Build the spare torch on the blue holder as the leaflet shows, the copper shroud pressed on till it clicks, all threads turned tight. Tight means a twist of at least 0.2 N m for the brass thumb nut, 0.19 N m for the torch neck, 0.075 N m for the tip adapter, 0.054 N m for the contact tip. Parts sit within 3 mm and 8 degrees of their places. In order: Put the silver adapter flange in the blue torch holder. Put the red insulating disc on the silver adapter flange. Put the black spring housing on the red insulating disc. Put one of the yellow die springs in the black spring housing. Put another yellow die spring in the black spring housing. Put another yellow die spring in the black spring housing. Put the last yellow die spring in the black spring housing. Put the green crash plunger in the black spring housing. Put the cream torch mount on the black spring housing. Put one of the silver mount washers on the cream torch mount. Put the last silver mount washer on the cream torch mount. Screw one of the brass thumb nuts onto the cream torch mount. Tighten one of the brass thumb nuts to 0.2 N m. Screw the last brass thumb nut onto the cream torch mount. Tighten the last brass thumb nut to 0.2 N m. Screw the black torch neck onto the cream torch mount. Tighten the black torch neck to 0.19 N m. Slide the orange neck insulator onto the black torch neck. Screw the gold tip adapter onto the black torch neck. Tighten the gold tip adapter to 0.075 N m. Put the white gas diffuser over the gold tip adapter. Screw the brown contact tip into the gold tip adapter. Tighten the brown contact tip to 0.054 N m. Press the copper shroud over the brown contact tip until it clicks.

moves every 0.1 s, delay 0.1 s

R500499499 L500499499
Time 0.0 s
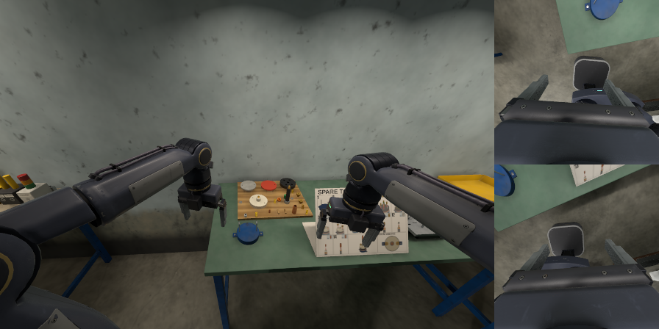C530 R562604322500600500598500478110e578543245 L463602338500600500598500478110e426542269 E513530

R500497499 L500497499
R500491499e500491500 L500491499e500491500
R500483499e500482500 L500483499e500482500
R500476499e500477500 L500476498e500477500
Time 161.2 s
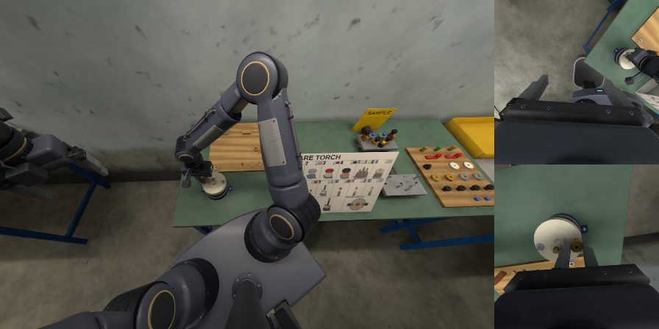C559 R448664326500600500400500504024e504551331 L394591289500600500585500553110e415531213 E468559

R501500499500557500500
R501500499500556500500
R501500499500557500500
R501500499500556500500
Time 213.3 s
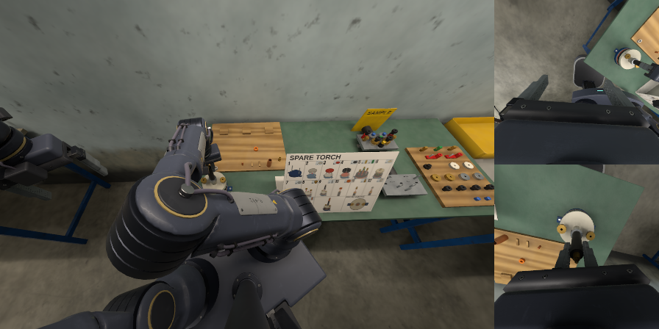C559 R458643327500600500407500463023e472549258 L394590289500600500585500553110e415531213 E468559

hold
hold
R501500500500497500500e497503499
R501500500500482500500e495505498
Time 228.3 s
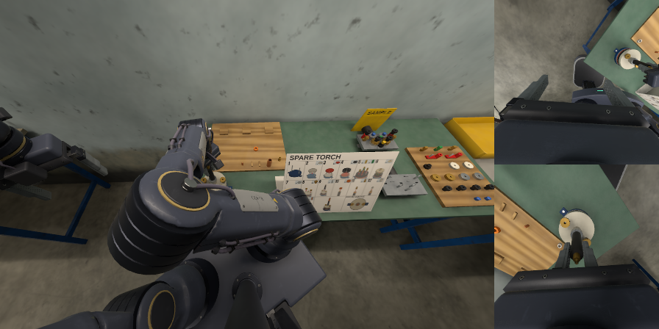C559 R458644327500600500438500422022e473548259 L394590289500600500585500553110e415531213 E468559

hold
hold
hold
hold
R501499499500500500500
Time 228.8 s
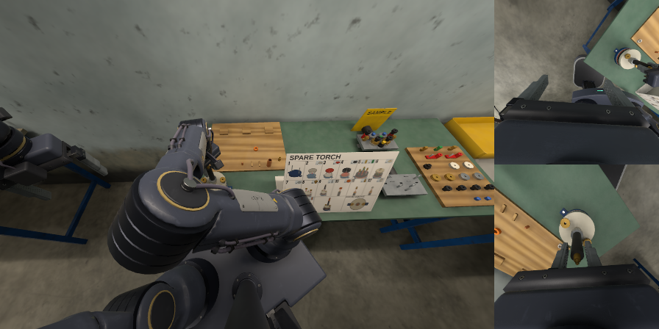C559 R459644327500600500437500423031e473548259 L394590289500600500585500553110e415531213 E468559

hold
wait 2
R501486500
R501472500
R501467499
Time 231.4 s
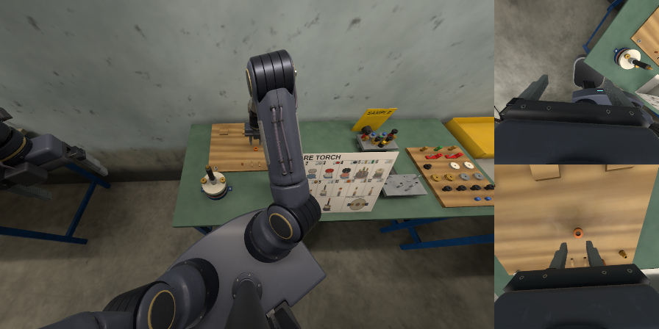C559 R507672383500600500600500504036e508552334 L394590288500600500585500553110e415531213 E468559

R501514500
R500506499
hold
hold
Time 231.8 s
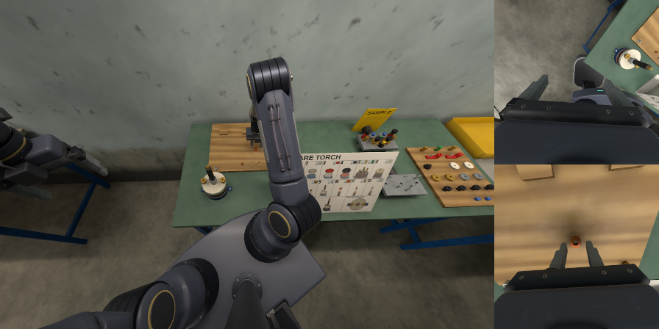C559 R508680384500600500600500504036e508557339 L394590288500600500585500553110e415531213 E468559

hold
hold
hold
hold
R500499499
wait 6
R500507499
R499513500
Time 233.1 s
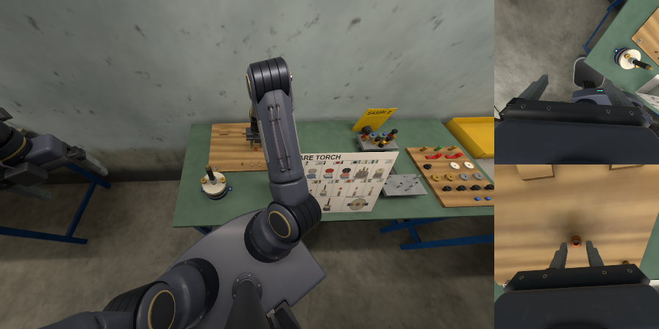C559 R508680384500600500600500504036e508557339 L394590288500600500585500553110e415531213 E468559

R499514500
R499509499
R501505498
R501501499
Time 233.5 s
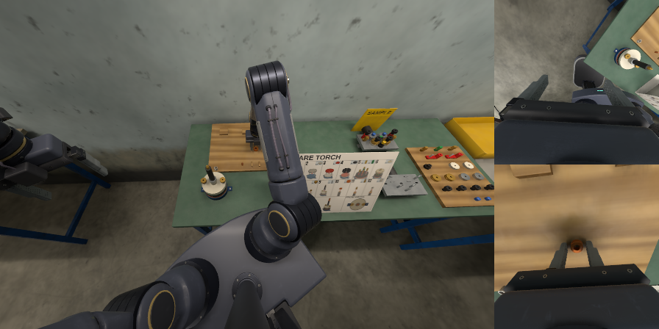C559 R508685384500600500600500504036e507561341 L394590288500600500585500553110e415531213 E468559

hold
R500499499500500500478
hold
hold
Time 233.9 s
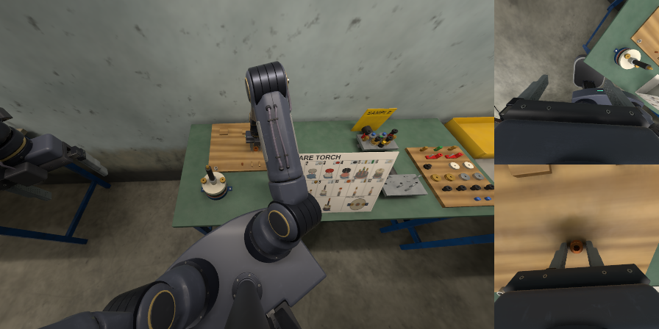C559 R508685384500600500600500504036e507561341 L394590288500600500585500553110e415531213 E468559

hold
hold
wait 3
R500485499
R498469497
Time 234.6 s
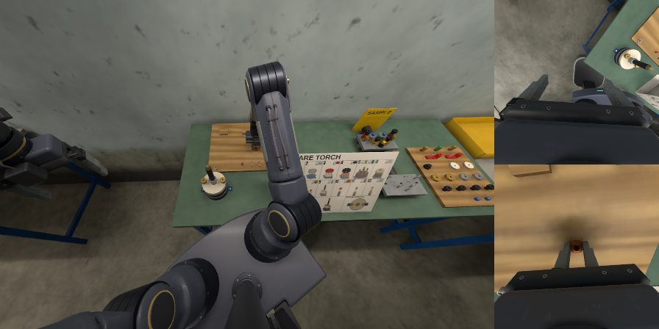C559 R508685384500600500600500504024e507561341 L394590288500600500585500553110e415531213 E468559

R492453490
R484445481
R475448470
R468455461
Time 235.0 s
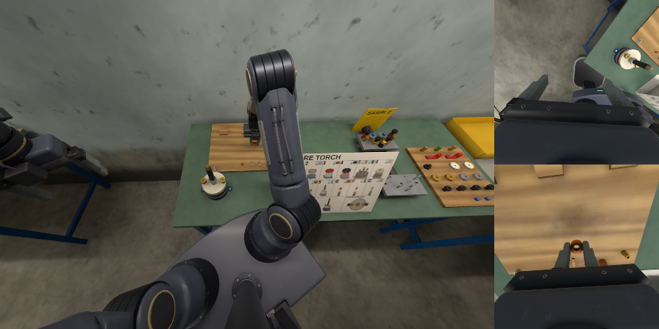C559 R504668380500600500600500504024e508548330 L394590288500600500585500553110e415531213 E468559

R464461456
R462465453
R461466453e497480455
R461467454
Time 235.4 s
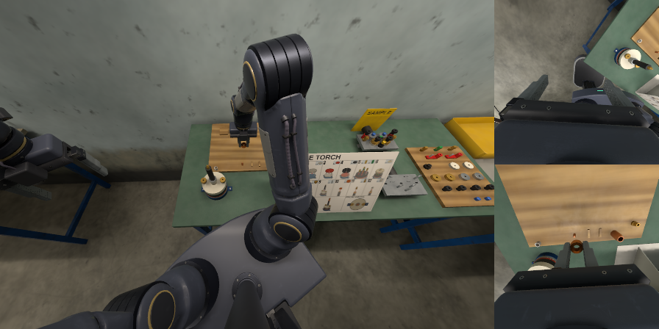C559 R492652366500600500600500504024e508536311 L394590289500600500585500553110e415531213 E468559

R461467454
R461466453
R463468455
R464470457
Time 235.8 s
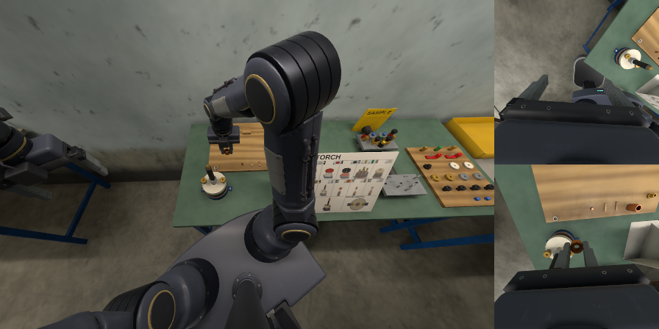C559 R475638346500600500600500504024e509530294 L394591289500600500585500553110e415531213 E468559

R470480464
R477490471
R487501483
R494506492
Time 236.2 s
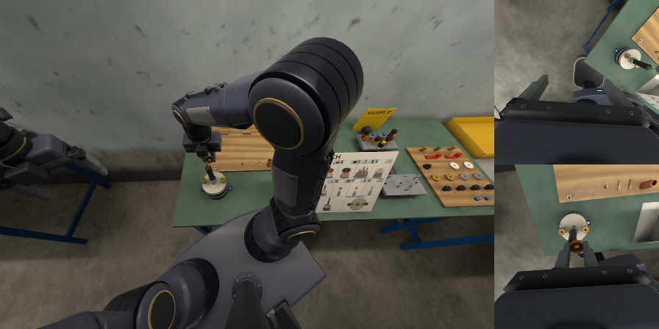C559 R460628329500600500600500503024e510528285 L394591289500600500585500553110e415531214 E468559

R499505497
hold
hold
hold
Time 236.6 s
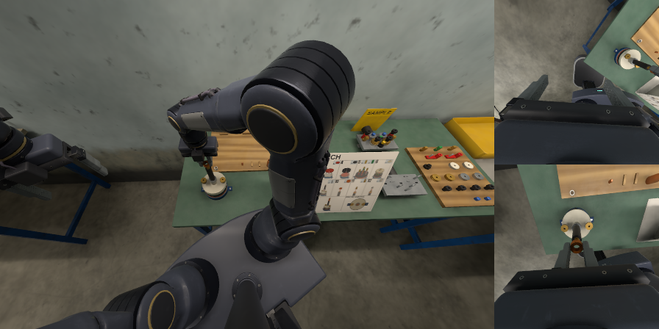C559 R458629326500600500600500504024e509528284 L394591289500600500585500553110e415531213 E468559

R501500500
hold
R501500500
R502500500
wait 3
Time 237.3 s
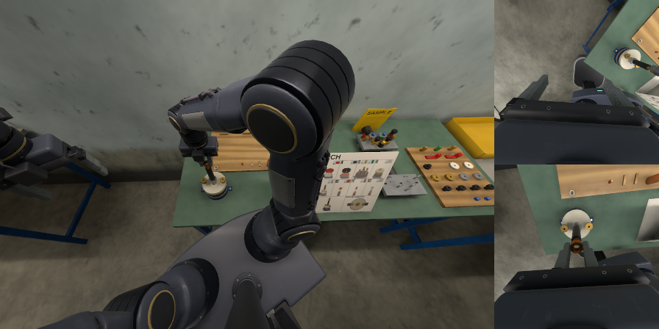C559 R458630326500600500600500504024e509528284 L394591289500600500585500553110e415531213 E468559

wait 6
R501499499
hold
hold
hold
R501500499
R501501499
R500502499
R500504499
R501505500
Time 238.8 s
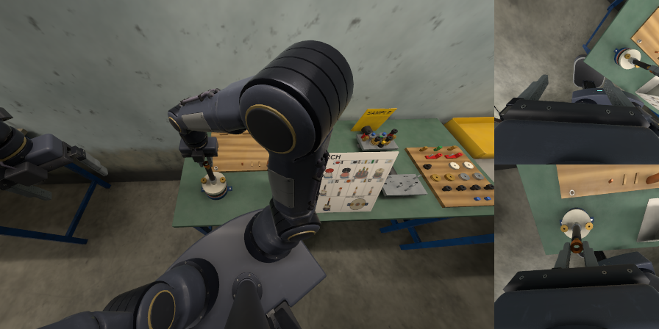C559 R458630326500600500600500504024e508528284 L394591289500600500585500553110e415531213 E468559

R501505500
R501505499
R501505499
R501505499
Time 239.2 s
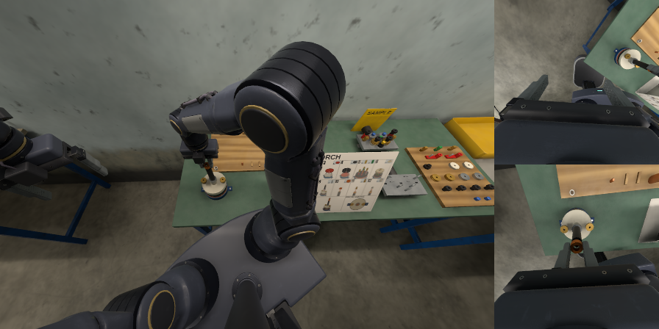C559 R458633326500600500600500504024e507529285 L394591289500600500585500553110e415531213 E468559

R501505499
R501505499
R501505499
R501503499
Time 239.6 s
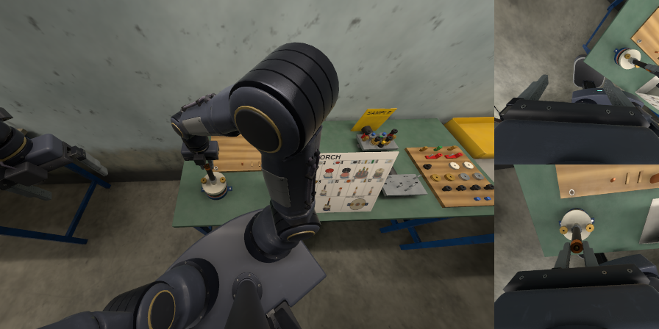C559 R458635326500600500600500504024e505529285 L394591289500600500585500553110e415531213 E468559

R501501499
hold
hold
R501500499500500500510
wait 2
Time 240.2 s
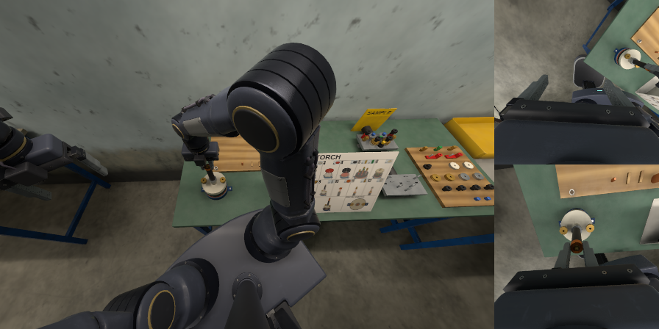C559 R458636326500600500600500504024e505529285 L394591289500600500585500553110e415531213 E468559

hold
hold
R501499500
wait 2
R501490499
R502481500
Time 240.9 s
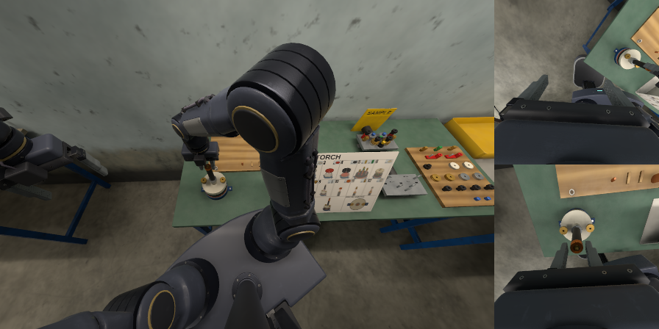C559 R458636326500600500600500504034e505529285 L394591289500600500585500553110e415531213 E468559

R506478502
R512481505e516496497
R527490512
R542499520500500500490
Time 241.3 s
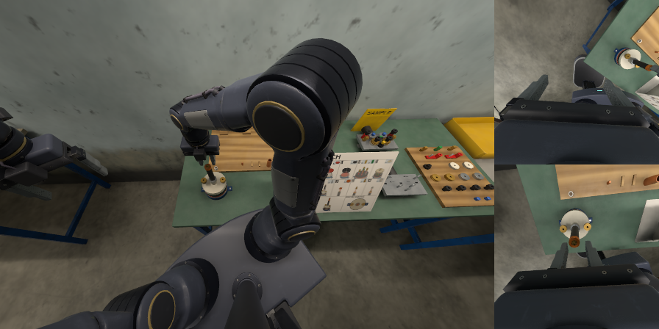C559 R460628327500600500600500504034e511528284 L394591289500600500585500553110e415531213 E468559

R552508525
R555513526
R558516527
R557516527
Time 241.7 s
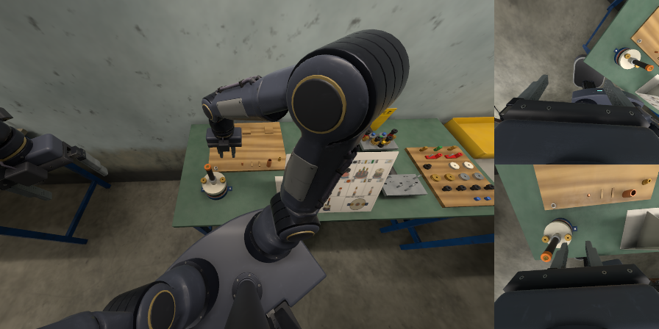C559 R480630337499600500600501504030e523527289 L394591289500600500585500553110e415531213 E468559

R556516527
R558517528
R557516527
R557516527
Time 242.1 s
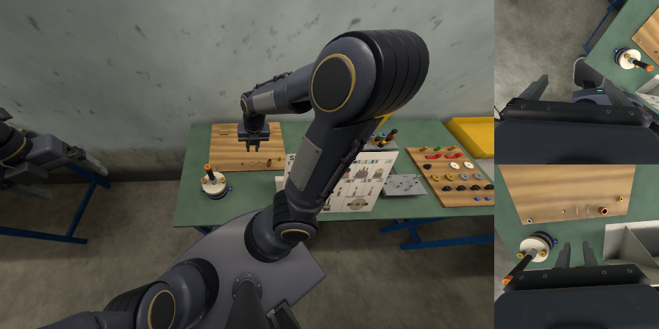C559 R501637348499600500600501504024e530528296 L394591289500600500585500553110e415531213 E468559

R556517528
R555520528
R548528523
R539538518
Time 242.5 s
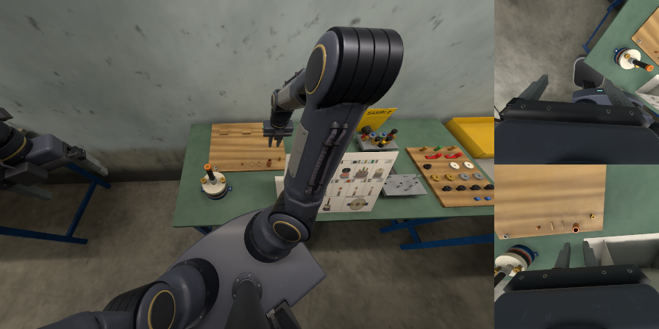C559 R525644360499600500600501504024e530531306 L394591289500600500585500553110e415531213 E468559

R525549511
R511553505
R503546501
R500534500
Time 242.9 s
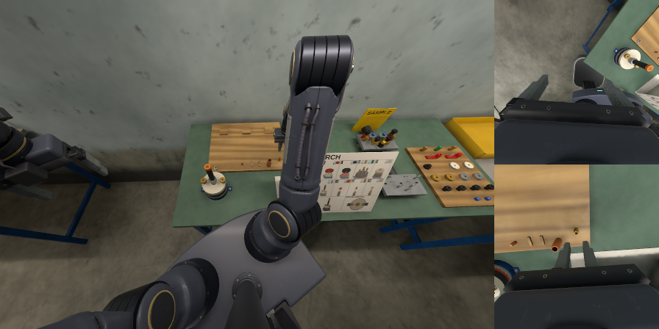C559 R539665367500600499600500504024e527541325 L394590289500600500585500553110e415531213 E468559

R499522499
R499514499
R500506499
R500501499e496502502
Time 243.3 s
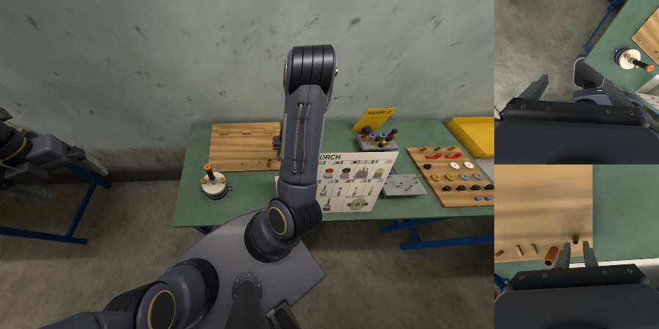C559 R539675367500600500600500504024e527548333 L394590289500600500585500553110e415531213 E468559

hold
hold
hold
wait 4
R499499499
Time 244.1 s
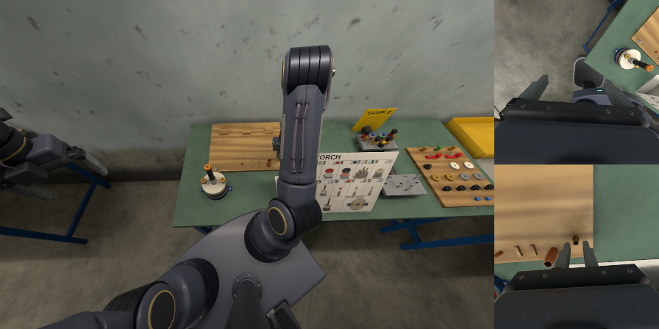C559 R539676367500600500600500504024e526548333 L394590289500600500585500553110e415531213 E468559

hold
hold
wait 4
R500508499
R499515500
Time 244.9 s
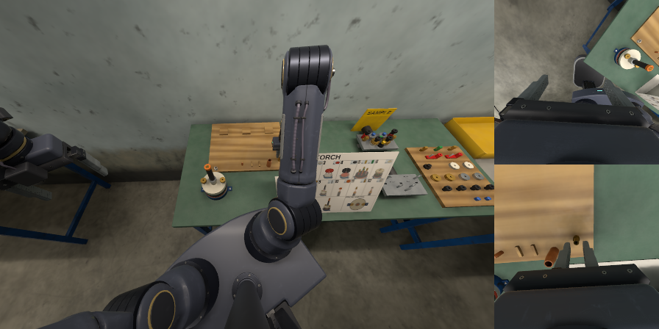C559 R539676367500600500600500504024e526548333 L394590289500600500585500553110e415531213 E468559

R500516500
R500511499
R500506498
hold
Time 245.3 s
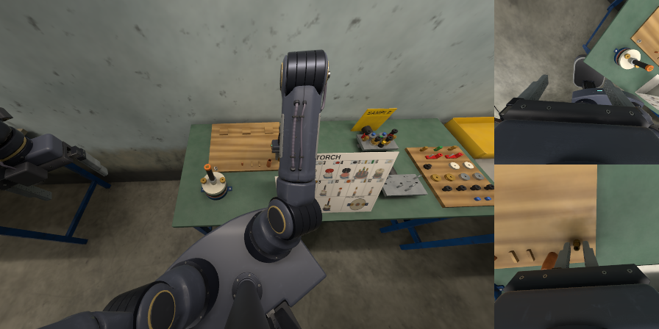C559 R539682367500600500600500504024e527552337 L394590289500600500585500553110e415531213 E468559

R500499500
R500499500500500500476
hold
R500499499
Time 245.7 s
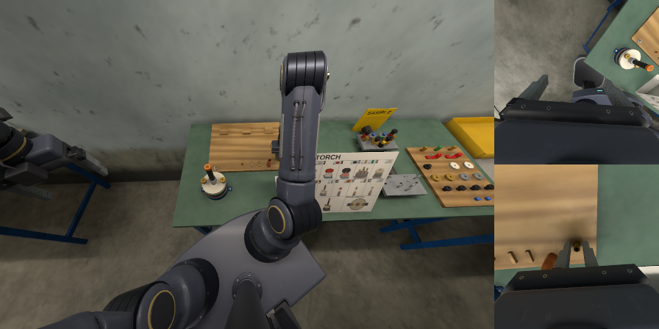C559 R539683367500600500600500504024e527553338 L394590289500600500585500553110e415531213 E468559

hold
hold
hold
hold
hold
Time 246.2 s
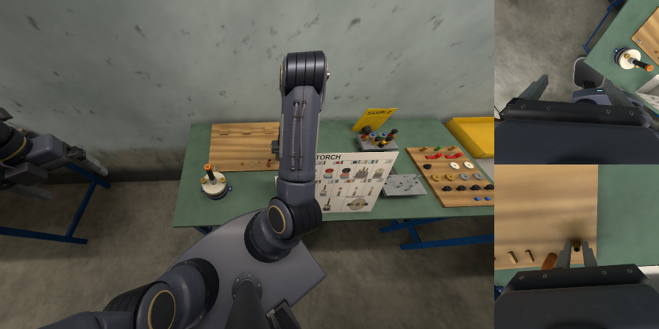C559 R538683367500600500600500504014e526553338 L394590289500600500585500553110e415531213 E468559

hold
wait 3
R501485499500492500500
R500470499500483500500
R497456497500470500500
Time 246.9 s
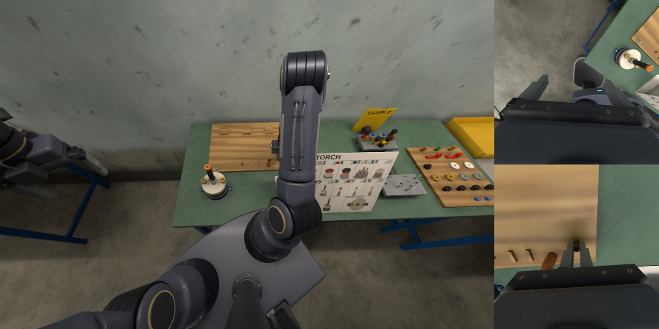C559 R539681367500600500600500508011e527551336 L394591289500600500585500553110e415531213 E468559

R493449495500459500500
R486450492500452500500
R479458488500451499500
R473469485500451499500
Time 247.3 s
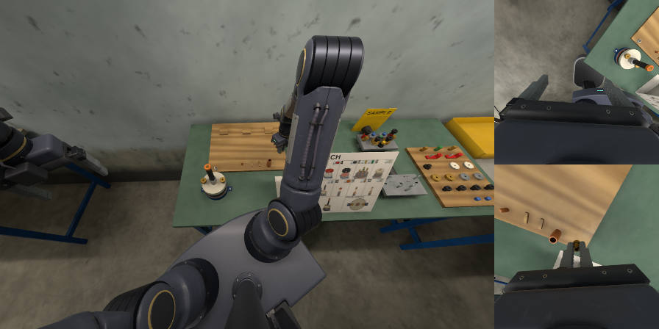C559 R535661365499600500581500559011e532538320 L394590289500600500585500553110e415531213 E468559

R470477484500451500500
R468482484499450500500
R467484483499450500500
R467486482500451500500
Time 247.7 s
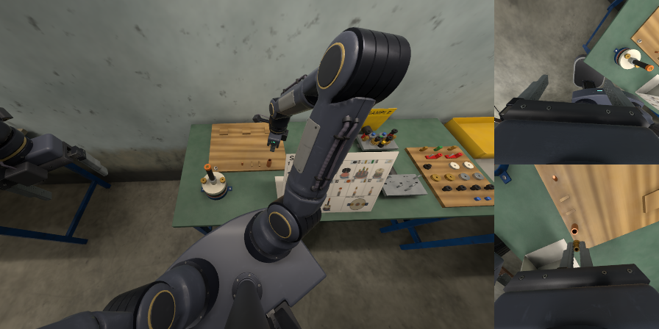C559 R523650359500600500520500598011e537533309 L394590289500600500585500553110e415531213 E468559

R467487482500450501500
R469488483500451500500
R469488483500450500500
R469487484500451500500
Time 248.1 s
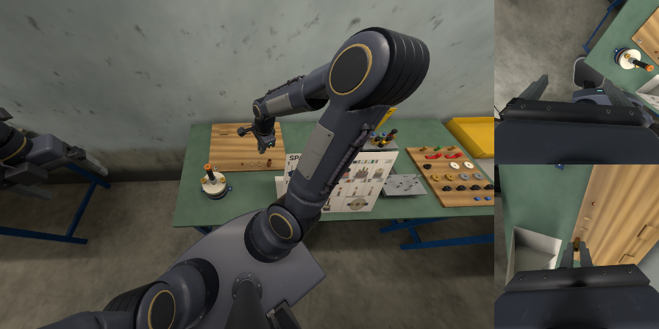C559 R509645352500600500449500586011e540532305 L394590289500600500585500553110e415531213 E468559

R469487484500451500500
R468487483500452500500
R467487483499451501500
R467487483499451500500e492499500
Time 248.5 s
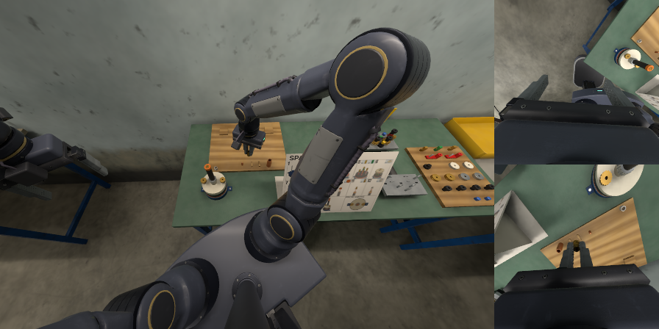C559 R497640346501600501408500539011e540531303 L394591289500600500585500553110e415531213 E468559

R466486482500451500500e490499501
R464485480500452500500e490499502
R461484479500451501500
R459484478499453500500
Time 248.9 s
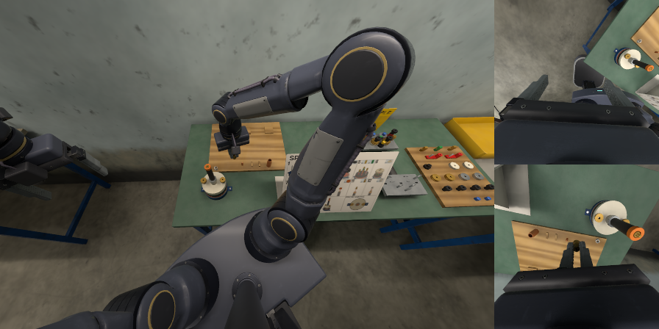C559 R481634338501600501409501460011e536531304 L394590289500600500585500553110e415531213 E468559

R458483478499456500500
R463486480500464500500
R472490485500476501500
R481496490500487501500
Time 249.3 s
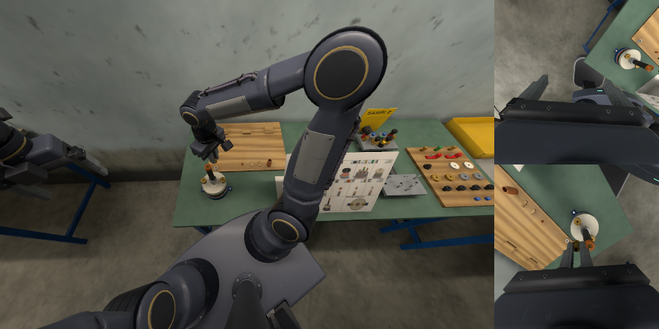C559 R464627329501600500450501414011e529532307 L394591289500600500585500553110e415531213 E468559

R490501494500495500500
R496502497
hold
R501500499500500501500
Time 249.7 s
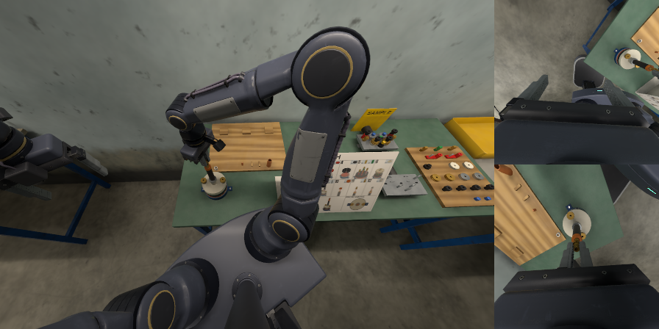C559 R458627326501600500461500408011e525532308 L394590289500600500585500553110e415531213 E468559

hold
hold
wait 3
R502499500
hold
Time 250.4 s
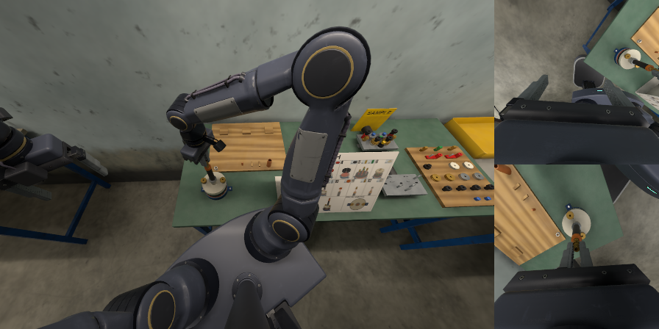C559 R458627326500600500461500408011e526532308 L394590289500600500585500553110e415531213 E468559

hold
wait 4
R500500499
R500501499
R500502499
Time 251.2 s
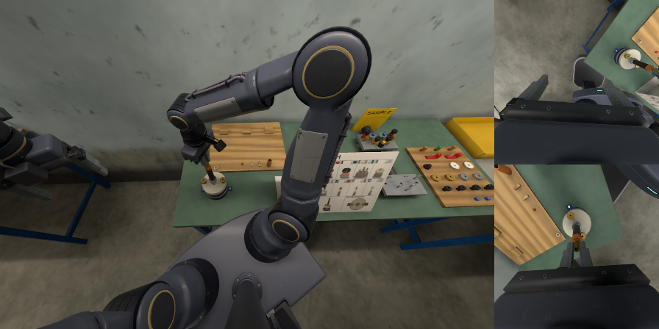C559 R458627327500600500461500408011e526532308 L394590289500600500585500553110e415531213 E468559

R501503499
R501504499
R501504500
R501504500
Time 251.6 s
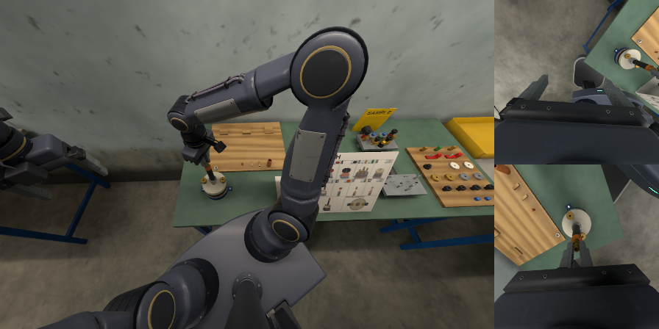C559 R458628326500600500461500408011e525532309 L394590289500600500585500553110e415531213 E468559

R501504499
R501499499
hold
hold
hold
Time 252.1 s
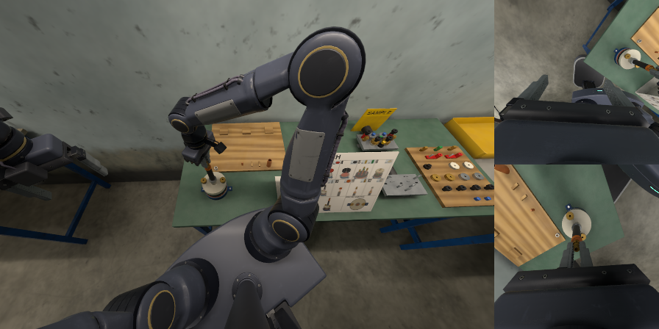C559 R458630326500600500461500408011e525533309 L394590289500600500585500553110e415531213 E468559

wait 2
R500500499500517500500
R500500499500536500500
R500500499500548500500
R501500499500554500500
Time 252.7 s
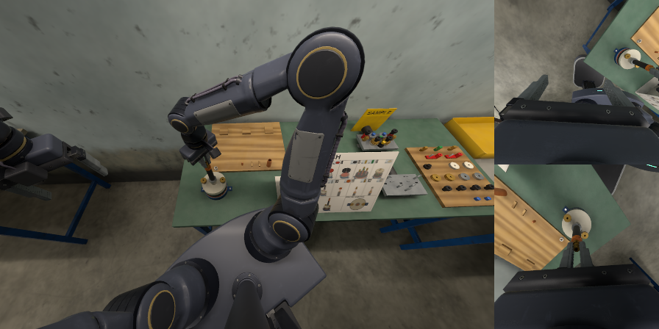C559 R458630326500600500432500426011e524532308 L394590289500600500585500553110e415531213 E468559

R501500499500556500500
R500500499500557500500
R500500499500557500500
R500500499500557500500e493497490
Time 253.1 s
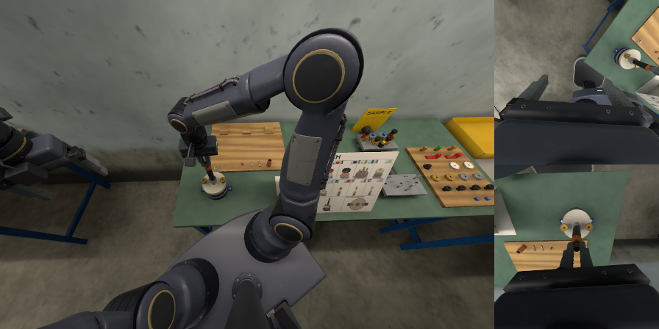C559 R458630326500600500401500490011e522531305 L394590289500600500585500553110e415531213 E468559

R500500499500557500500
R500500499500558501500
R500500499500558501500
R500500499500557500500
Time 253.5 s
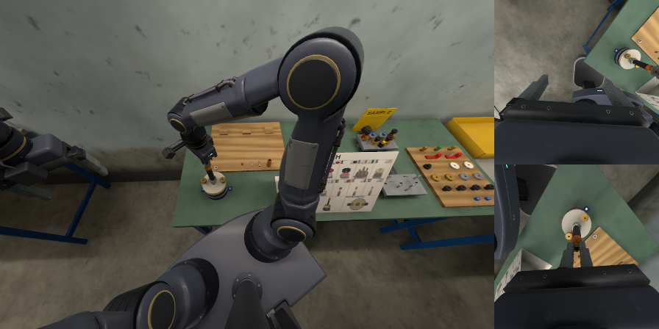C559 R458630327500600500426500567011e520530301 L394590289500600500585500553110e415531213 E468559

R500500499500558500500
R500500499500556501500e493498489
R500500499500557501500
R500500499500558500500
